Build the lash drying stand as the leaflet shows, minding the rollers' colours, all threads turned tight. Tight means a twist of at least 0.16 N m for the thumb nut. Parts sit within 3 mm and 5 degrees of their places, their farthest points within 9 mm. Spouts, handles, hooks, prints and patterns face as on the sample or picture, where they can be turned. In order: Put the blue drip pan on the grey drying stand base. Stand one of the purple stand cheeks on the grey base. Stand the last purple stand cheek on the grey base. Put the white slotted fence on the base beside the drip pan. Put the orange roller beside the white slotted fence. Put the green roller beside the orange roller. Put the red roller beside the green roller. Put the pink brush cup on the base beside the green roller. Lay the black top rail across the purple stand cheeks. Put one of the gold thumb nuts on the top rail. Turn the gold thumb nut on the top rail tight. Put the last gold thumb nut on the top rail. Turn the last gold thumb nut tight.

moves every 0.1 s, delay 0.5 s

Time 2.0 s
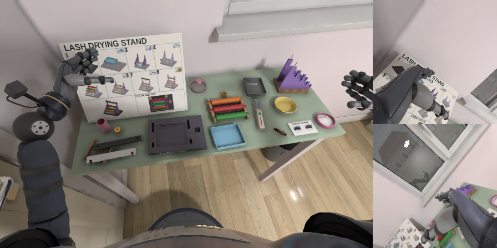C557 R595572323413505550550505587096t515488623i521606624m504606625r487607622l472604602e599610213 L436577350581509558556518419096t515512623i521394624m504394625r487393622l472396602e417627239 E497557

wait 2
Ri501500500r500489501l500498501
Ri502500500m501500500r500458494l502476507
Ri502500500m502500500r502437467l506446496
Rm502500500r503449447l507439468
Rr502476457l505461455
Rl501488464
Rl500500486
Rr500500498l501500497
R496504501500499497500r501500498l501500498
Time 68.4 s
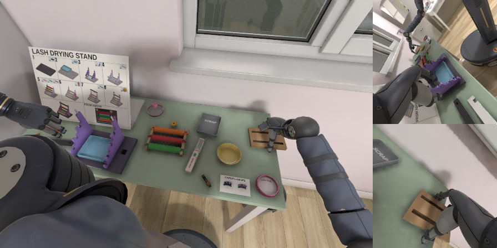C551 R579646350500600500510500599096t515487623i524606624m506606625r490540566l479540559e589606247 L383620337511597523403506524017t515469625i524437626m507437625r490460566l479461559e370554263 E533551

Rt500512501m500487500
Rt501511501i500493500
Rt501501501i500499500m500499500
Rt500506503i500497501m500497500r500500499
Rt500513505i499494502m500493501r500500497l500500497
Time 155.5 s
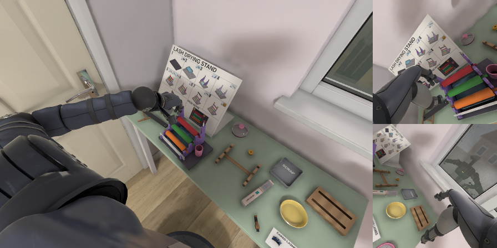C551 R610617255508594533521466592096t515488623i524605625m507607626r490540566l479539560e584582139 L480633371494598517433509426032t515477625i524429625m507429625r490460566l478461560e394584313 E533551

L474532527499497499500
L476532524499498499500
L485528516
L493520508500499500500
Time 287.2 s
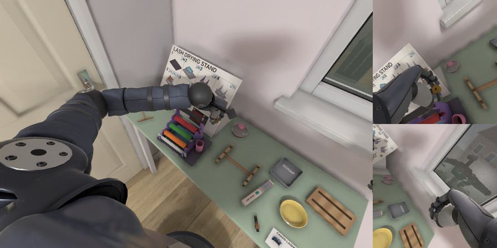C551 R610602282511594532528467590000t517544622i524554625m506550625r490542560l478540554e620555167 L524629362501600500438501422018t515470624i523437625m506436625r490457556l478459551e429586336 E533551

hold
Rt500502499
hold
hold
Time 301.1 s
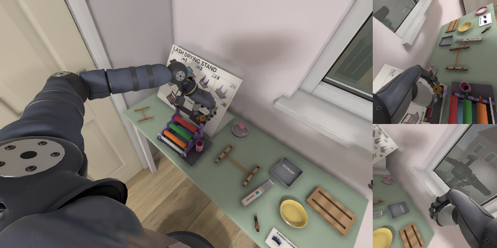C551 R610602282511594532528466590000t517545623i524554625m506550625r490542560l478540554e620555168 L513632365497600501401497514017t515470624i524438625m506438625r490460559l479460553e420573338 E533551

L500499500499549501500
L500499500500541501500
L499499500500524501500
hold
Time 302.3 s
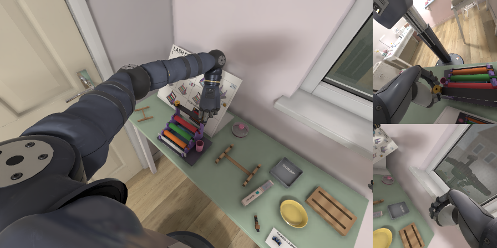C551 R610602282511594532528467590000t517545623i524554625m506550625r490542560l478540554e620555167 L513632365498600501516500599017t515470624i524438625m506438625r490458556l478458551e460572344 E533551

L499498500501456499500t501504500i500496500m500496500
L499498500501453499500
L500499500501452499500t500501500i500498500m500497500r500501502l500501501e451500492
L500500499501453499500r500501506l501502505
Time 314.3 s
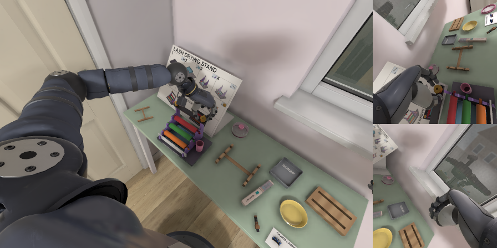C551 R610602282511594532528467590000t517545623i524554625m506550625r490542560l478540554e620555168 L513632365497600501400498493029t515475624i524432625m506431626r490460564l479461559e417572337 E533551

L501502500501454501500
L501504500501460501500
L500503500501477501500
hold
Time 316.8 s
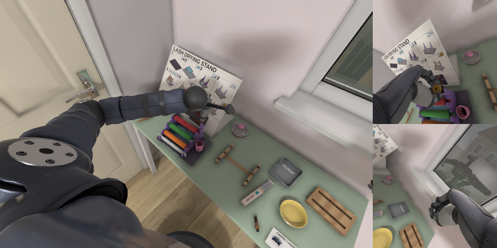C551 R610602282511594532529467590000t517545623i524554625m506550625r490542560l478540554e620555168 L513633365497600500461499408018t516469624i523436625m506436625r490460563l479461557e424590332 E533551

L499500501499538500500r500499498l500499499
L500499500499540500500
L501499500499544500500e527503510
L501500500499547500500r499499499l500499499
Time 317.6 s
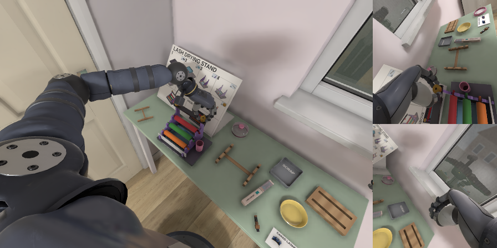C551 R610602282511594532528466590000t517545623i524554625m506550625r490542560l478540554e620555168 L513633365497600501401497516018t516469624i523436625m506436625r490459557l479460552e420575338 E533551

L500499500500547501500
L500499500500536501500t499490497m500504499r500499499l500499499
L500499500500519501500
hold
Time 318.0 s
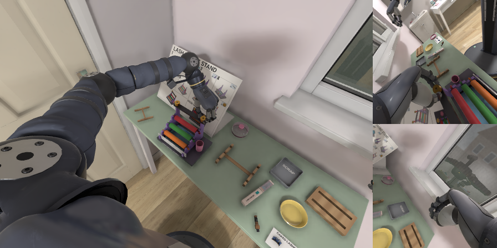C551 R610602282511594532529467590000t517545623i524554625m506550625r490542560l478540554e620555167 L513633365498600500439499579018t516469624i523436625m506436625r490458556l478459551e439576342 E533551

hold
Lt499492498i500504499
L500500499
Lt499493498i500503499m500503499
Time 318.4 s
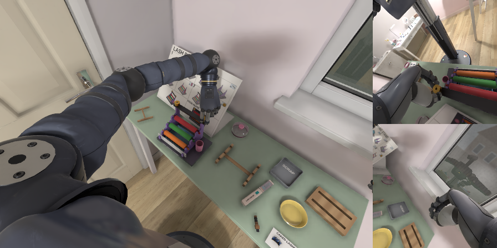C551 R610602282511594532529467590000t517545623i524554625m506550625r490542560l478540554e620555167 L513633365498600500503500600018t516469624i523436625m506437625r490458556l478459551e457574344 E533551

L500500500500499500500t500497499i500501499m500501499
L499500500500496500500t500500499i500499500m500499500
L499499499501486500500t500502500i499498500m500498500
L500498500501475500500t500503500i499496500m500497500e476501500
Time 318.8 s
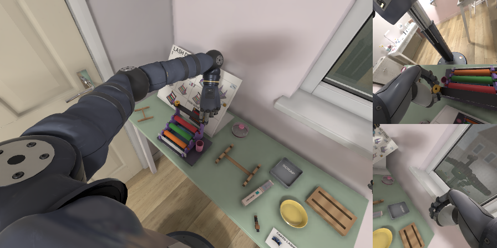C551 R610602282511594532528467590000t517545623i524554625m506550625r490542560l478540554e620555167 L514633365498600500508500600018t515469624i523436625m506436625r490457556l478458551e459574344 E533551

L499498500501464499500t500503500m500496500
L499498500501457499500
L499498500500454499500r500501502l500501501
L499499500500453499500t500501500i501499500r500502506l501502505e453500492
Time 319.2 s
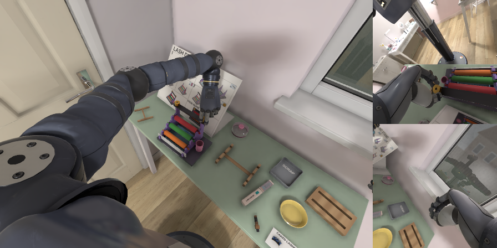C551 R610602282511594532529467590000t517545623i524554625m506550625r490542560l478540554e620555168 L513633365498600500505500600019t515470624i524436625m506436625r490457556l478458551e458574344 E533551

L499500499501452499500r500501504l501502504
L500500499501452499500r500501507l501501506
L500500499501455499500
L500500499501457499500t500501500r500501505l501501504
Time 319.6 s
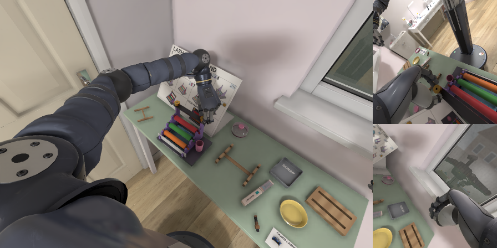C551 R610602282511594532528467590000t517545623i524554625m506550625r490542560l478540554e620555167 L513632365497600501456498590026t515473624i523432625m506432625r490457556l478458551e444575344 E533551

L500500499501459499500r500500502l500500502
L501500499501460499500l500500501e486506491
L501500499500460500500e494523488
L500500500500457500500e502531488
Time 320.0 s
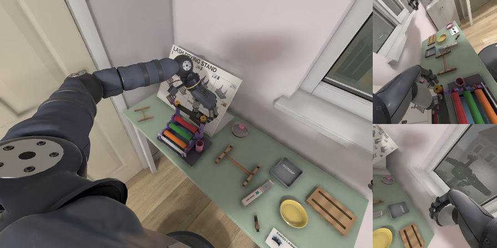C551 R610602282511594532528467590000t517545623i524554625m506550625r490542560l478540554e620555168 L513632365497600500408497538028t515474624i524431625m506431625r490459561l478460555e425575339 E533551

L499500501501453500500
L500500501501452500500
L501500501501452500500
L501503500501455501500
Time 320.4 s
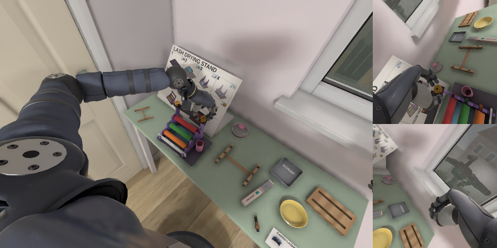C551 R610602282511594532529467590000t517545623i524554625m506550625r490542560l478540554e620555168 L513632365498600501403498477029t515475624i524431625m506431625r490460566l478461559e416574336 E533551

L500504500501461501500
L500503500501477501500
L500501500500492501500
hold
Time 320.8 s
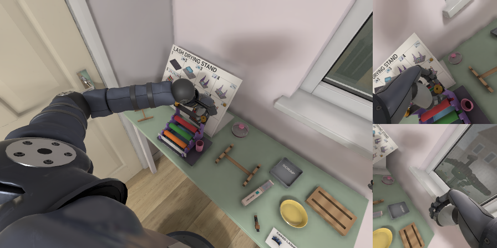C551 R610602282511594532528467590000t517545623i524554625m506550625r490542560l478540554e620555168 L513632365498600500439499421029t515475624i524431625m506431625r490460566l478461559e419586332 E533551

L499500500
hold
hold
Lt500492500i500508500m500509500
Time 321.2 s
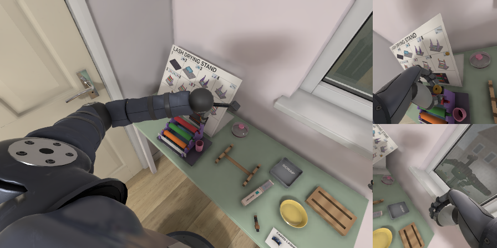C551 R610602282511594532529467590000t517545623i524554625m506550625r490542560l478540554e620555168 L513633365499600501488501401029t515475624i524431625m506431625r490460566l478461559e430594332 E533551

L500500500500501500500t501500500i500499500m500501500
L500500500500502500500t501495499i499502499m500503499r500500499l501500499
L499500500500504500500t500502500i500504500m500505500r500500501l501500500
L499500500500513500500t500502501m500504501r500500501
L500500500500526500500i500503501m500499500l500500501
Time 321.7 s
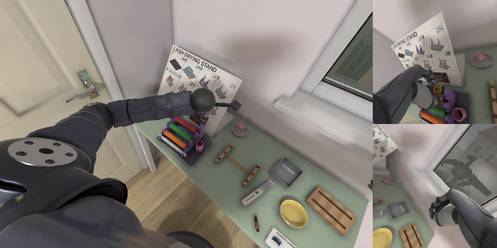C551 R610602282511594532529467590000t517545623i524554625m506550625r490542560l478540554e620555168 L513633365498600500490500401028t515475624i524431625m506431625r490460566l478461559e431594332 E533551

L500501499499539500500t500497500i500498500m500499499r500500499
L499500499498548500500t501491498i499500499m500502498r500500497l500500498
L499499500499550500500t501489497i499502498m500505498e475469504
L500499499499547500500r500500497l501500497e485463510
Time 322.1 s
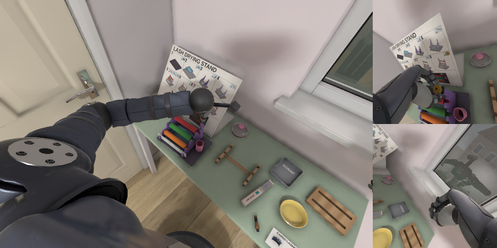C551 R610602282511594532529467590000t517545623i524554625m506550625r490542560l478540554e620555168 L513633365498600501484500401021t515472624i524436625m506437625r490460566l479461559e430594332 E533551

L500499500499543500500t500491498i499506499m500506498r500500497l501499497e494463513
L500499501499540499500t500492498
L500499501499538499500i500505499r500500497l500500498e508491507
L500499500499538500500r500500497l500500498
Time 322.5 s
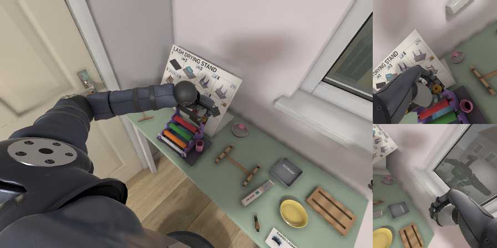C551 R610602282511594532528466590000t517545623i524554625m506550625r490542560l478540554e620555168 L513633365497600500430498429019t516470624i524435625m506436625r490460564l479461558e419587332 E533551

L500499500499541500500l500500498
L501499499499545500500r500499497l500499498
L501499499499549500500
L500499500499552500500t500492498i499503499m500505499l500499498
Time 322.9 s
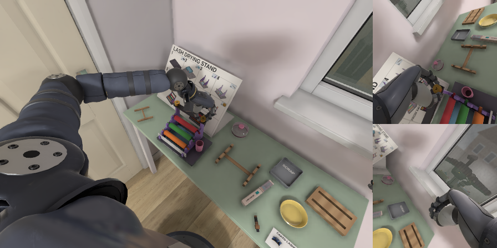C551 R610602282511594532529467590000t517545623i524554625m506550625r490542560l478540554e620555167 L513633365497600501401497485018t516469624i523436625m506437625r490460561l479460555e416573336 E533551

L500499500499554500500t500491498i499504499r500499499e551497511
L500500499499554501500l500499499
L500499499499550501500m500505498r500499499
L500499500500544501500r499499499
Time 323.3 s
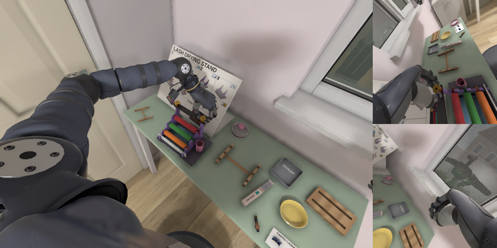C551 R610602282511594532529467590000t517545623i524554625m506550625r490542560l478540554e620555167 L513633365498600501412497547018t515470624i524436625m506437625r490459558l479459553e425575339 E533551

L500499500500528501500
hold
Lt499494498i500502499m500503498r500499500
L499500500501500500500
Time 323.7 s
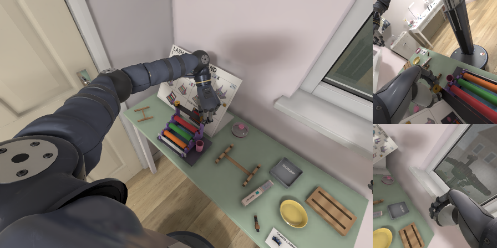C551 R610602282511594532529467590000t517545623i524554625m506550625r490542560l478540554e620555167 L513633365499600500464499593018t515470624i523436625m506438625r490458557l478459551e447575344 E533551

hold
Lt500495499m500503499
L500500500500499500500t500498500i500501500m500501500
L499500500500496500500t500501500i500499500m500499500
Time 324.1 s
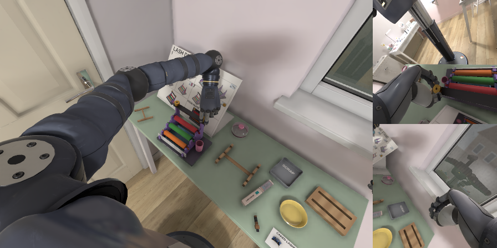C551 R610602282511594532529467590000t517545623i524554625m506550625r490542560l478540554e620555168 L513633365498600500505500600018t516470624i524436625m506438625r489458556l478458551e458574344 E533551

L499499500500486500500t500502500i500498500m500498500
L499498499501474500500t500503500i500496500m500497500e475500501
L499498499501462500500m500497500
L499498500501452499500t500502500i500499500m500497500r500501501l500501501
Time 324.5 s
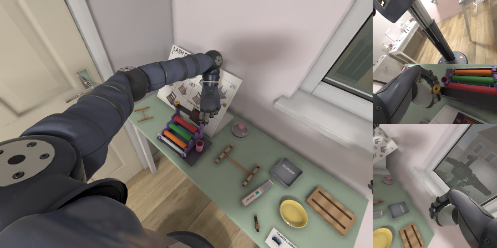C551 R610602282511594532529467590000t517545623i524554625m506550625r490542560l478540554e620555168 L513633365498600501505499600018t515470624i524436625m506437625r490457556l478458551e458574344 E533551

L499498500501446499500r500502503l501502502
L499499500501445499500t500501500i500500501m500498500r500502504l501501504e446500489
L500499500501447499500l500501503
L500499499501450499500t500501500i500499500r500502504l500501505
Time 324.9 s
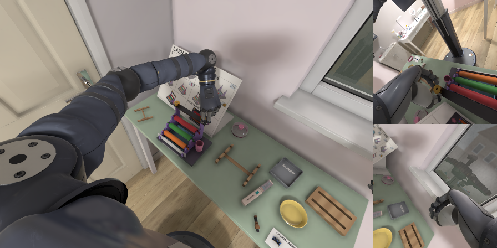C551 R610602282511594532529467590000t517545623i524554625m506550625r490542560l478540554e620555167 L513633365498600501477498597024t515473624i524433625m506435625r490457556l478458551e453574344 E533551

L500500499501454499500
L500501499501458499500r500501503l501501504e477490493
L500500499501461499500r500500502l501500502e485499493
L501499499501461499500r500500502e491515490
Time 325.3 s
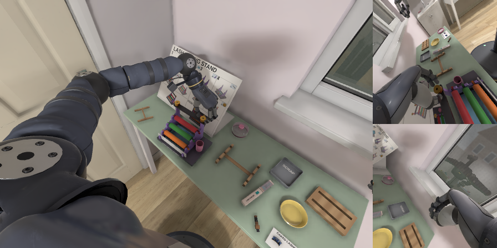C551 R610602282511594532528467590000t517545623i524554625m506550625r490542560l478540554e620555167 L513632365497600501414497551027t515474624i524432625m506432625r490459559l478460554e431575341 E533551

L501500499500459499500e499529488
L501500500501456500500r500499501e507536488
L500501501501452500500r500499501
L500501501501450500500r500499501
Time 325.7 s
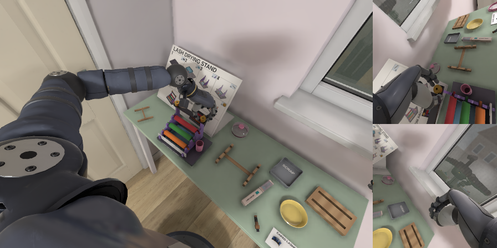C551 R610602282511594532528467590000t517545623i524554625m506550625r490542560l478540554e620555168 L513632365497600501401497486028t515475624i524432625m506431625r490461563l478461559e417572337 E533551

L500502501501452500500
L500503500501458501500
L500503500501475501500
hold
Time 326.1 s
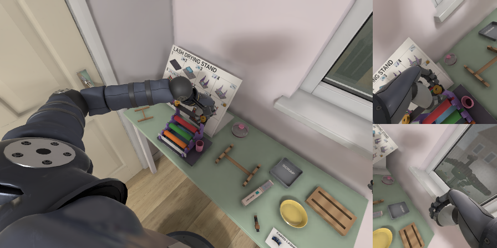C551 R610602282511594532528467590000t517545623i524554625m506550625r490542560l478540554e620555168 L513632365498600500428499430028t515475624i524431625m506431625r490460565l479461559e417583332 E533551

hold
hold
hold
hold
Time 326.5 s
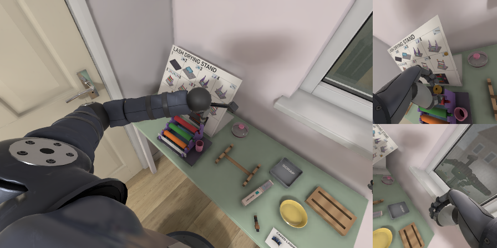C551 R610602282511594532529467590000t517545623i524554625m506550625r490542560l478540554e620555168 L513633365499600501485500401028t515475624i524431625m506431625r490460566l479461559e429594331 E533551

Lt500492500i500508500m500508500
Lt500499500i499500500m500501500
L500500500500502500500t501494499i499502499m500502499r500500499l500500499
L500500500500507500500t500501500i500505500m501500500r500500501l500500501
L499500500499519500500t500501500i500503500m500499500
